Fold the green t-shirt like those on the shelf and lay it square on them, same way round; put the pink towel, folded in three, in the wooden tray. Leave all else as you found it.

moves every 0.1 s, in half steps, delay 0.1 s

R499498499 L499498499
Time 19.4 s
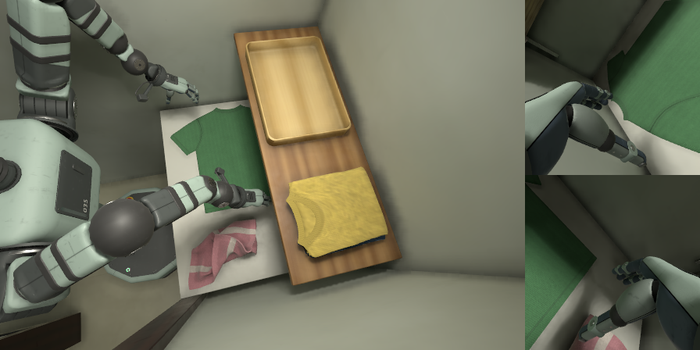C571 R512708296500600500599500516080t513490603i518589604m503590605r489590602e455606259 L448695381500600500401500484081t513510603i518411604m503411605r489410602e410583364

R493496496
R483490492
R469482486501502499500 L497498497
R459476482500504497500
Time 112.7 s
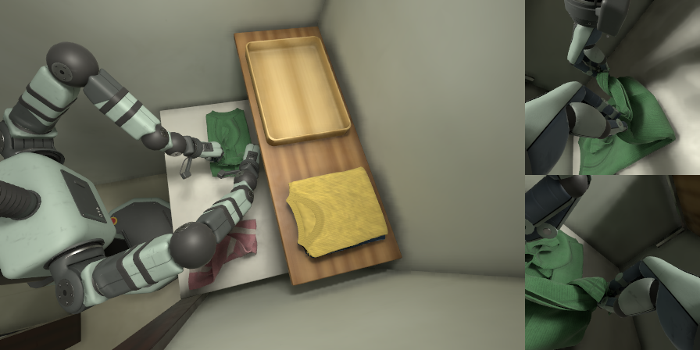C571 R511715341507594533521466592001t511529605i518541605m504545606r489538602e479633254 L480714333508600503406508467000t511468605i514456606m504456605r489462603e407620346

R511498467500508500500 L510498477501508499500 B500494523
R512500468500508500500 L510498477501508499500 B500494522
R513498471501508499500 L510498480500508500500 B500494520
R513498471500508500500 L510498480500508500500 B500495519
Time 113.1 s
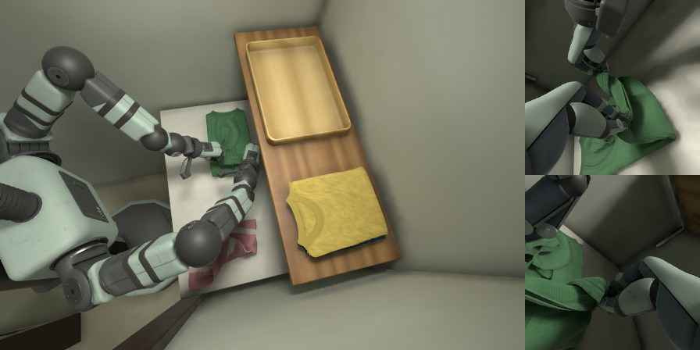C571 R510715341507594533520466592001t511529605i518541605m504545606r489538602e482631255 L480714334508600503406508467000t511468605i514456606m504456605r489462603e405621344

R511498472499508499500 L509498481499508499500 B500495519
R508498473499506499500 L508498483499508499500 B499495519
R509498475500506500500 L508498483500506500500 B499495518
R509498475500506500500 L506498481500506500500 B500496516
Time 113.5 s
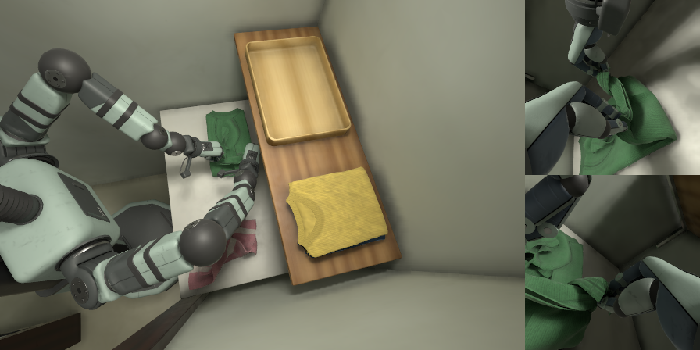C571 R510715342507594533520466592001t511529605i518541605m504545606r489538602e484630255 L480714334508600503406508466000t511468605i514456606m504456605r489462603e403621343

R509498478500506500500 L506498484500506500500 B500496515
R509498481500506500500 L506500487500506500500 B500496514
R505498483500506500500 L506500487500506500500 B500496513
R505498483 L504498487 B500497512
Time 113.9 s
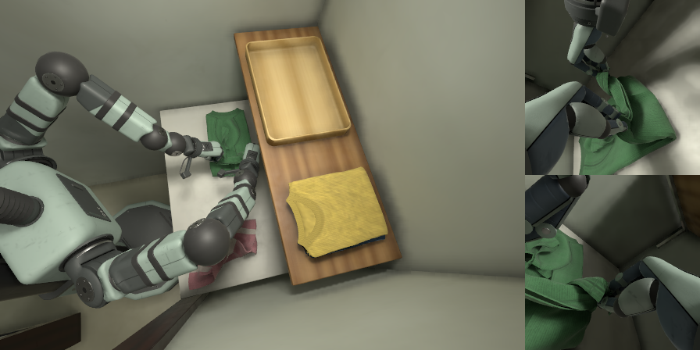C571 R510714342507594533520466592001t511529605i518541605m504545606r489538602e486629256 L480714334508600503406508467000t511468605i514456606m504456605r489462603e402622342

R505498483500504500500 L504498490500504500500 B500498511
R502498486500504500500 L502498491 B500498509
R501498490 L501500493500504500500 B500498508
R502498491500502500500 L501498493 B500498507
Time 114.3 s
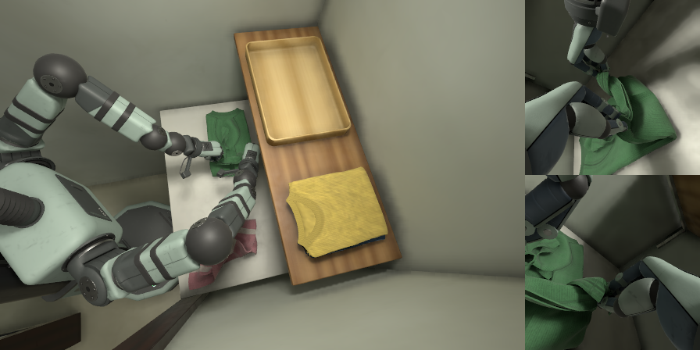C571 R510715342506594533520466592001t511529605i518541605m504545606r489538602e487628256 L479714334508600503406508467000t511468605i514456606m504456605r489462603e401622341

R502498491 L501498496 B500498505
L501498496 B500499503
R498500496501502499500 L498500496499502499500 B500499502
Le501506511
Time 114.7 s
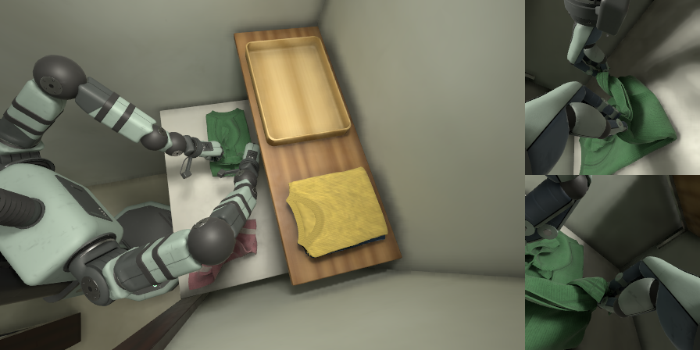C571 R510715342506594533520466592001t511529605i518541605m504545606r489538602e488628256 L480714334507600503406508466000t511468605i514456606m504456605r489462603e401623340

R497498500
hold
hold
R496498504 L496498504
R496498510 L493498510500498500500
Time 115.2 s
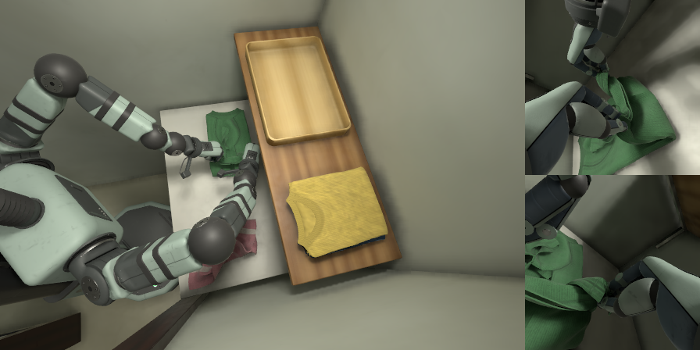C571 R510715342507594533520466592001t511529605i518541605m504545606r489538602e488628256 L480714334508600502406508467000t511468605i514456606m504456605r489462603e401623341

R494498516 L492498517500496500500
R493498523 L493498523500496500500
R492496527500502500500 L493498529500496500500
R490496532 L490500532500494500500
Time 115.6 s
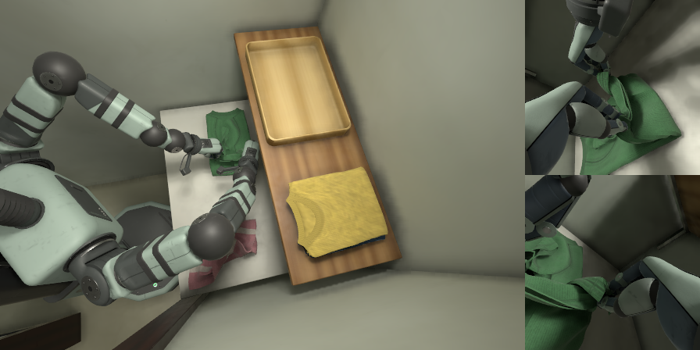C571 R509715346507594533520466592001t511529605i518541605m504545606r489538602e487629260 L479714338508600503407508464000t511468605i514456606m504456605r489462603e399623344

R492498533 L489500533500494500500
R492498533501502499500 L489500533501494499500
R490498532 L491498535501494499500
R490498532 L491498535500494500500
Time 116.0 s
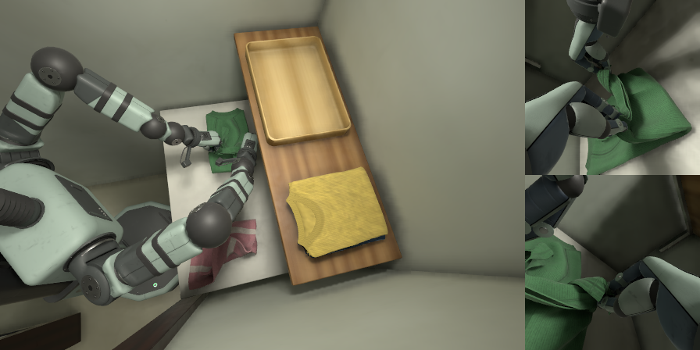C571 R508714353507594534521466591001t511529605i518541605m504545606r489538602e486630264 L477714345508600503408508461000t511468605i514456606m504456605r489462603e398623346

R491496535500502500500 L491498535500494500500
R492498533 L489500533500494500500
R490498532 L489500533500494500500
R490498532500502497500 L492500533500494500500
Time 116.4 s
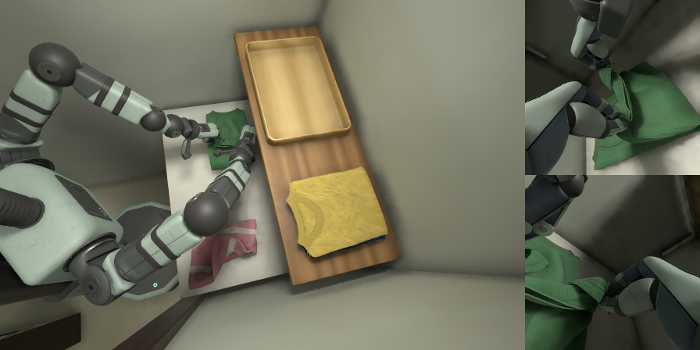C571 R507714360508594533523466591001t511529605i518541605m504545606r489538602e484631270 L476714352508600504410508457000t511468605i514456606m504456605r489462603e396623349

R492498533 L492500533500494500500
R491498535 L491498535501494499500
R492498533500502500500 L491498535501494499500
R490498532 L491500535500494500500
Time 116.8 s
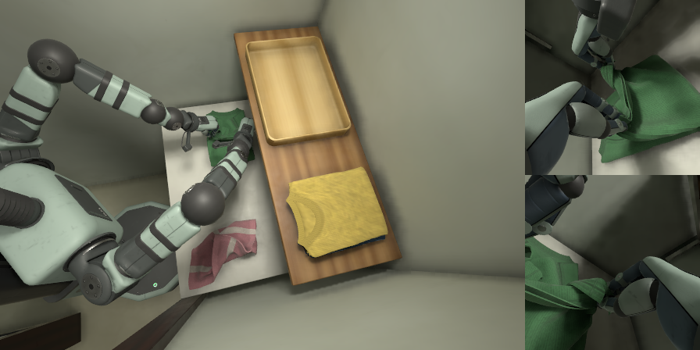C571 R505714367509594533523466591001t511529605i518541605m504545606r489538602e481633276 L474714360508600504412509453000t511468605i514456606m504456605r489462603e394624352

R490498532 L489500533500494500500
R490498532500502500500 L490500532
R492502533497502500500 L492502533500498500500
R492506533497500500500 L492506533500498500500
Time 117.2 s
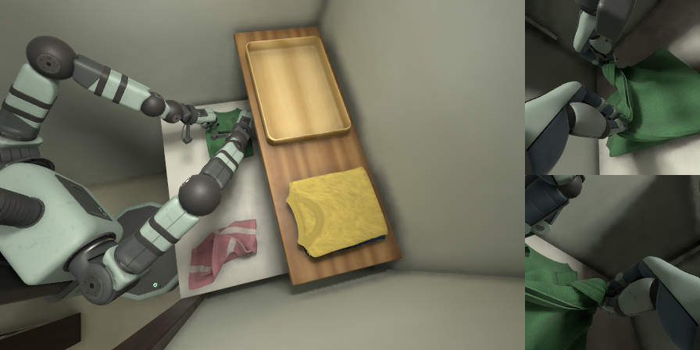C571 R504715376509594532525466591001t511529605i518541605m504545606r489538602e478637283 L472715369508600504414509449000t511468605i514456606m504456606r489462603e392625355

R492508530497500500500 L492510530
R492512527497500500500 L492514530
R492514527497500500500 L493516529
R493516526497500500500 L492518527
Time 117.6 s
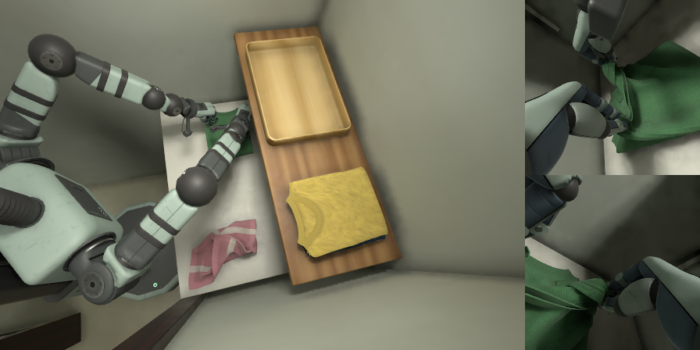C571 R502717382508595530525469592001t511529605i518541605m504545606r489538602e475642288 L471717376507600504415509449000t511468605i514456606m504456606r489462603e391628359

R493518526497500500500 L493518526
R493520526497500500500 L494518524
R493520526497500500500 L491522525
R493520523497500500500 L493522523
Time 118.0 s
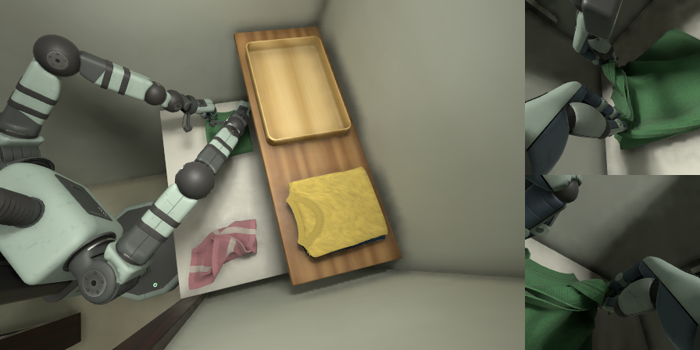C571 R501722389508596527525472593001t511529605i518541605m504545606r489538602e473649293 L470722382507600504414509449000t511468605i514456606m504456606r489462603e390632362

R494518519497500500500 L494518522
R495516514499500501500 L495516517
R495512512 L496510513
R496508507500500500500 L497508506
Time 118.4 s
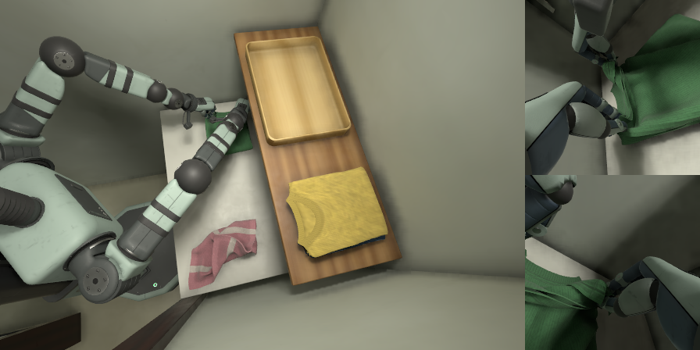C571 R500726393507596525525474593001t511529605i518541605m504545606r489538602e471655297 L469726387507600504415509449000t511468605i514456606m504456606r489462603e390635364

R497502503 L497502503
R499498499
R498498496500500500500
L500498497
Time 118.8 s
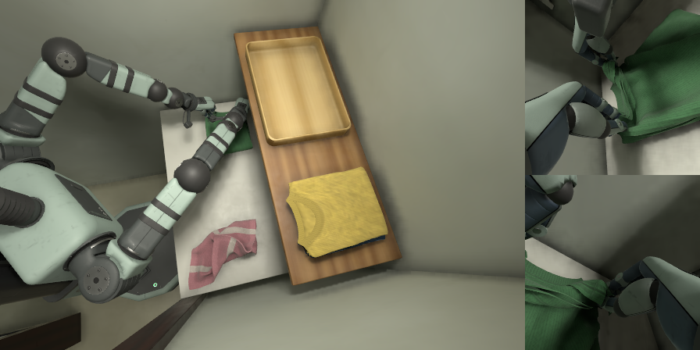C571 R500727394507597525525474593001t511529605i518541605m504545606r489538602e470656297 L469727388507600504415509449000t511468605i514456606m504456606r489462603e390635364

hold
hold
R500496497
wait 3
R499504499 L499504499500498500500
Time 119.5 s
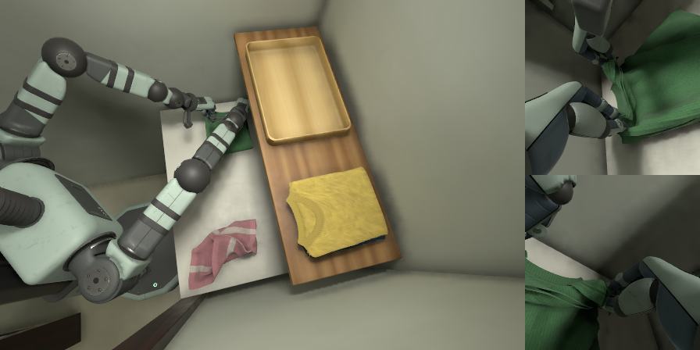C571 R500727394507597525525474593001t511529605i518541605m504545606r489538602e470656297 L469727387507600504415509449000t511468605i514456606m504456606r489462603e390635364

R497510500 L497510500
R496514499 L496514502499498501500
R496514499503498500500 L496514502499496501500
R497512500 L496514499
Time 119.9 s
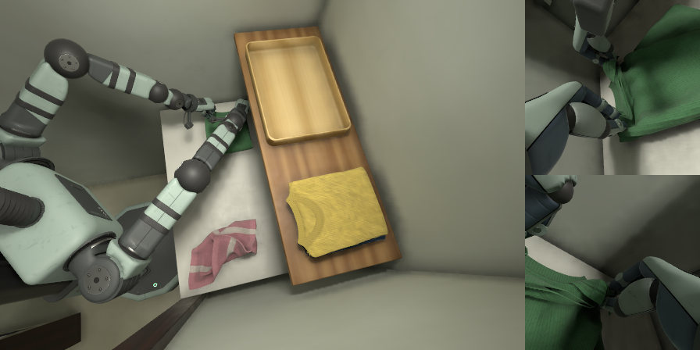C571 R500730395507596526525473593001t511529605i518541605m504545606r489538602e470659298 L468730388507600504416508447000t511468605i514456606m504456605r489462603e391637364

R499510499 L497512497500498500500
R497506497 L499506499
hold
L499500499
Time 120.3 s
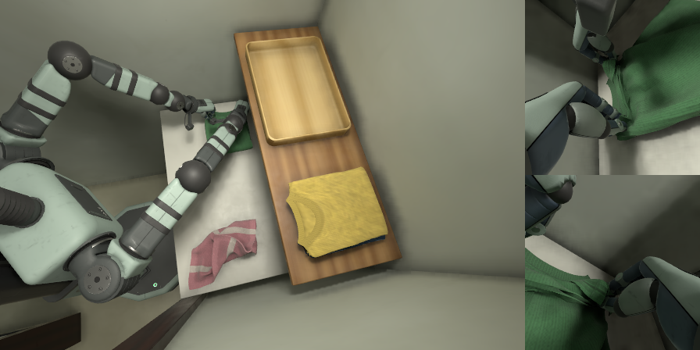C571 R500731395507596526525473593001t511529605i518541605m504545606r489538602e470660298 L468732388507600504416508446000t511468605i514456606m504456606r489462603e391638365

hold
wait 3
R499500499t504523491i498488494r500501500 L497500500t504476490m500506497r500499500
R499500501t503513495i499498498m499499498r499507501 L497500500500498503500t503487495i503505498m500499499r499493500
R499500504501502499500t502497499i500511501m499510500r498520502 L497500503t502504499i503492500m500489500r499485501
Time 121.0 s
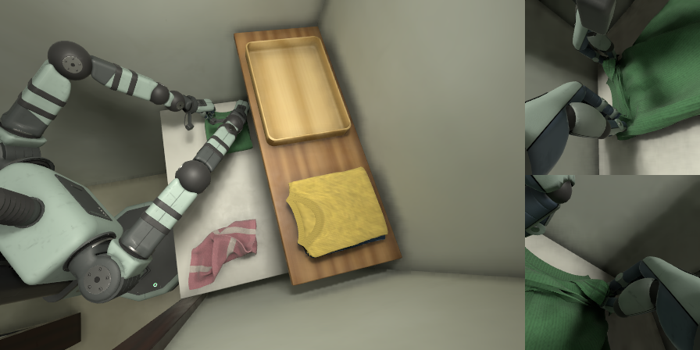C571 R500731395507596526525473593001t510529605i517542605m504545606r489540602e470661298 L468732388506600504416507446000t511468605i515455606m503456605r489461602e392638365

R499498504t502489499i501518500m499511499r499519500 L497500506499500501500t501514499i502484500m500484500r499479500
R497498506503500500500t502485500i500518500m500514499r501513499 L495500509t500516499i502483500m500484500r501485500
R496498510i500513499m500510500r502507498 L495500509499500501500t500514500i501487499m500491500r501493499
R496498510503500500500t501495500i500505499m500506500r501505499 L493498507t500506500i501495499r501495499
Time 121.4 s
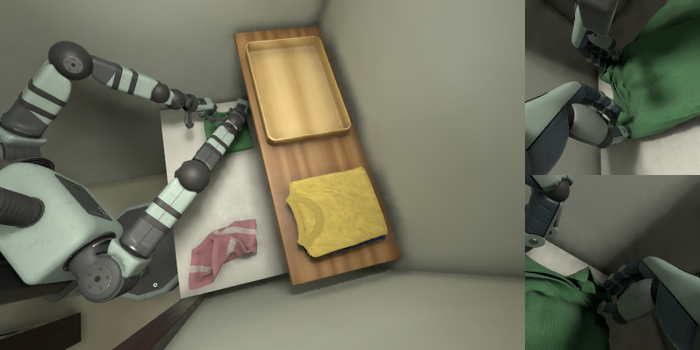C571 R500732397507596528525472593029t512518604i518561606m503559605r489558602e469664299 L467732390504600503416505446030t512482604i518439606m503439605r489442603e391639365

R496496510 L493498507t500501500
R496496507503500500500i500499500 L495496506i500501500
R496492507504500498500 L495494506
R497490503 L497488503
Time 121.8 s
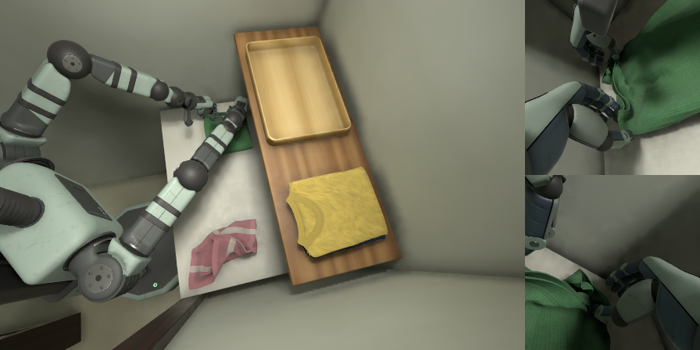C571 R499731400508595529525470592032t513517604i518561605m503561605r489562602e467666300 L466732392504600503416505446032t513483604i518438605m503439605r489439602e391639366

R500488500 L497486500
R500486497 L497486497
R497486495 L500486497
R498486493 L500486497e499500501
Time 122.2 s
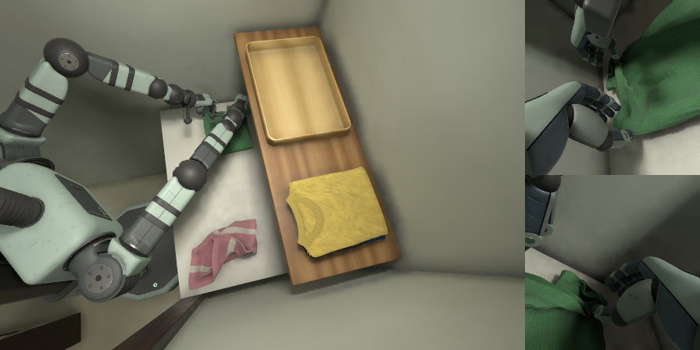C571 R499729400508595530525469592031t513517604i518561605m503561605r489562602e467665300 L466729392504600503416505446031t513483604i518439605m503439605r490439602e389637365

R501484493 L500486494e499500501
R500486492 L500486494e500498500
R500486492 L500486494e501498499
R500486492 L500486494
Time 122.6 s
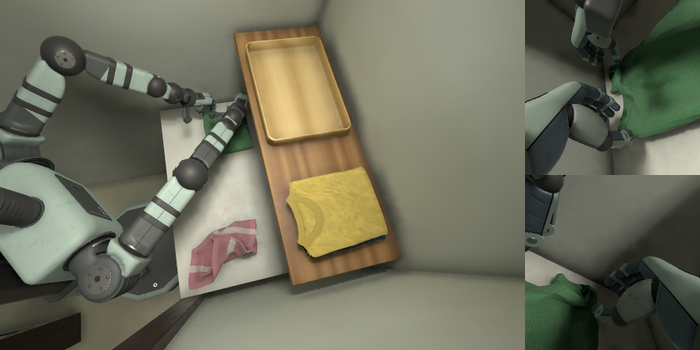C571 R499726400508595530525469592031t513517604i518561605m503561605r489562602e468662300 L466726392504600503416505446031t513483604i518439605m503439605r490439602e388635365

R501488490 L498486493
R501488490 L500486492
R498486490 L500488492
R498488490 L500488492
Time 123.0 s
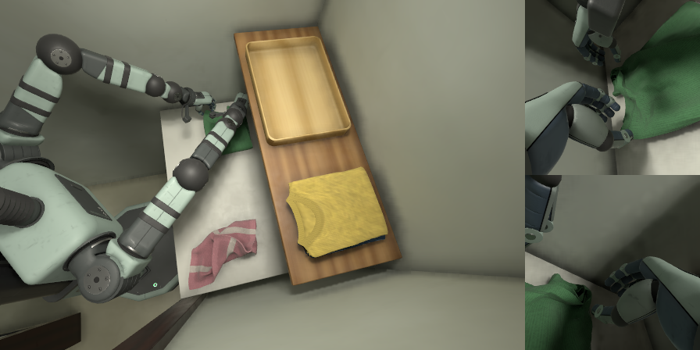C571 R500724399508595530525469592031t513517604i518561605m503561605r489562602e469659299 L466724391504600503416505445031t513483604i518439605m503439605r490439602e388634365

R501488490 L500486492
R501490490 L501488493
R501492490 L501492493
R500492492 L500494494
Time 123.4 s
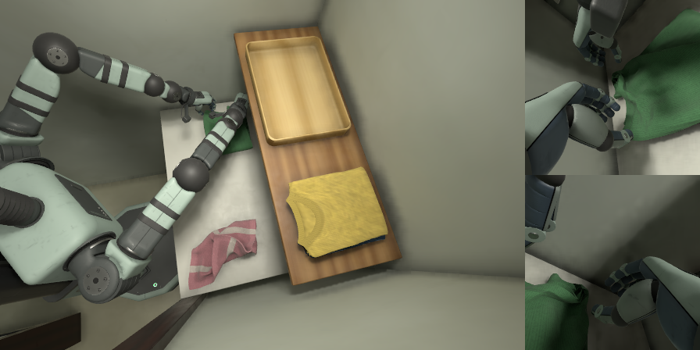C571 R500722397508595530525469592031t513517604i518561605m503561605r489562602e470655297 L466722389504600503416505446031t513483604i518439605m503439605r490439602e388632364

R498494493 L500494494
hold
hold
hold
R501498490t500498500i500503500m500502500r500503500 L500498492501498501500t500502500i500497500m500498500r500497500
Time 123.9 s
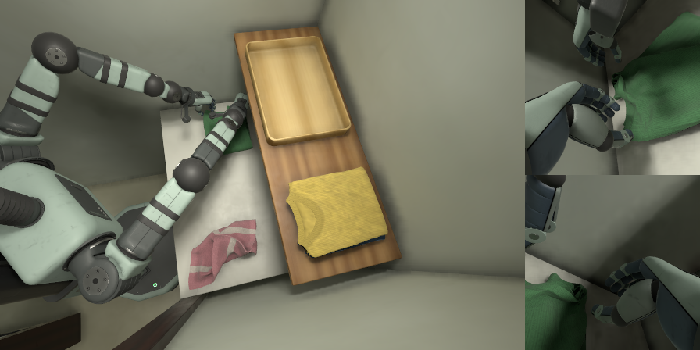C571 R500721396508595530525469592031t513517604i518561605m503561605r489562602e470654297 L466721389504600503416505446031t513483604i518439605m503439605r490439602e388631364

R503496481 L502496483501496501500
R507494471497498500500r500502500 L506496473500496500500t500502500m500498500
R508494464496496502500 L508496464501494499500
R508496458493496502500 L509496457503490497500
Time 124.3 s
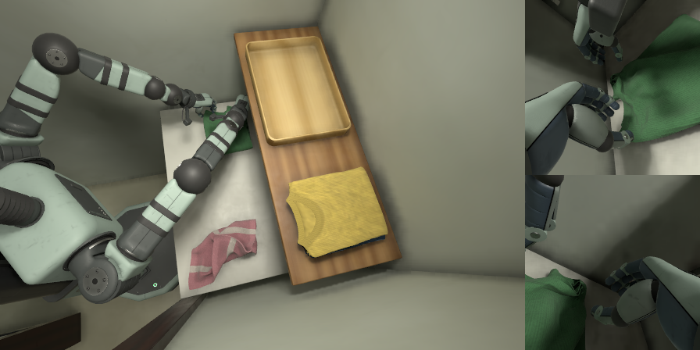C571 R501721393508595529524470592035t513516604i518563605m503563605r489564602e472651295 L467721386504600503418505444035t512484604i518436605m503437605r489436602e389630362

R510496450493496502500 L510496450501488499500
R511496448493496502500 L511496448501488499500
R511496448493496502500 L511498448501490499500
R510498450493494502500 L511498451501490499500
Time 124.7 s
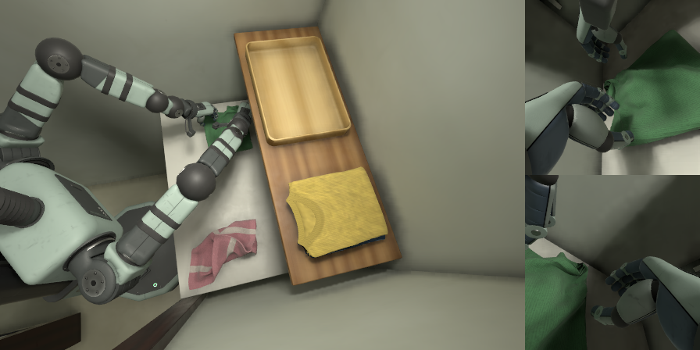C571 R504720382506597524522475594035t513515604i518564605m503563605r489564602e476643288 L470720374505600505423507437036t512485604i518436605m503436605r489436602e395628355

R510498450493494502500 L511498451501488499500
R510502450493496502500e520488472 L511502451503488497500
R507506450493496502500e517490475 L510506453504488498500
R507512453492494500500e516496479 L509514454503488500500
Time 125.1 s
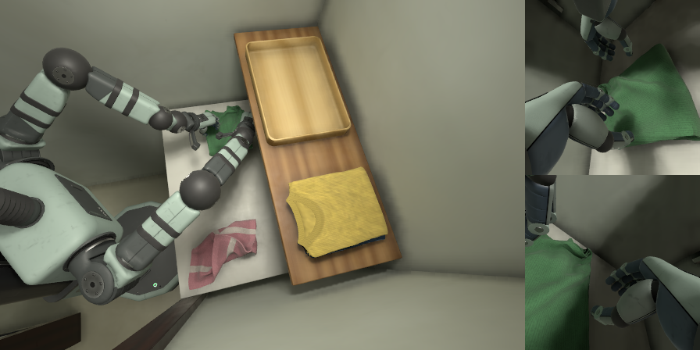C571 R506721373504598520519480596035t513515604i518564605m503563605r489564602e479640283 L472721365506600506428509431036t512485604i518436605m503436605r489436602e400628349

R507518456492494500500 L510518456501488499500
R505520461493496502500 L508520464503490497500
R504516469496498502500 L505518470503492497500
R503512476497498500500 L503514479501494499500e518524492
